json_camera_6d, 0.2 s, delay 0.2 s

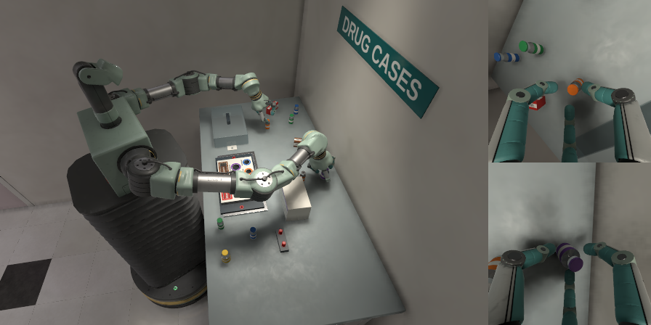R 357 42 1162, 40 50 77, 85 10 -51, 50, tips 0 -33 146, 29 17 146, -29 17 146. L 119 -240 1368, 40 50 77, -11 86 -50, 43, tips 0 30 146, 26 -15 147, -25 -15 147. Base. Camera 947, -4 -67 -74
{"right": {"position": [0.357, 0.042, 1.162], "rotation": [0.335, -0.861, 0.383, 0.852, 0.103, -0.513], "gripper": 0.050, "thumb": [0.000, -0.033, 0.146], "index": [0.029, 0.017, 0.146], "middle": [-0.029, 0.017, 0.146]}, "left": {"position": [0.119, -0.240, 1.368], "rotation": [0.910, -0.119, -0.398, -0.108, 0.857, -0.504], "gripper": 0.043, "thumb": [0.000, 0.030, 0.146], "index": [0.026, -0.015, 0.147], "middle": [-0.025, -0.015, 0.147]}, "base": [0.000, 0.000, 0.000]}

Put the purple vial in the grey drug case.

{"right": {"position": [0.357, 0.043, 1.163], "rotation": [0.335, -0.861, 0.382, 0.852, 0.104, -0.513], "gripper": 0.044, "thumb": [0.000, -0.030, 0.146], "index": [0.026, 0.015, 0.146], "middle": [-0.026, 0.015, 0.146]}, "left": {"position": [0.119, -0.240, 1.368], "rotation": [0.910, -0.119, -0.398, -0.108, 0.857, -0.504], "gripper": 0.043, "thumb": [0.000, 0.030, 0.146], "index": [0.026, -0.015, 0.147], "middle": [-0.025, -0.015, 0.147]}, "base": [0.000, 0.000, 0.000]}
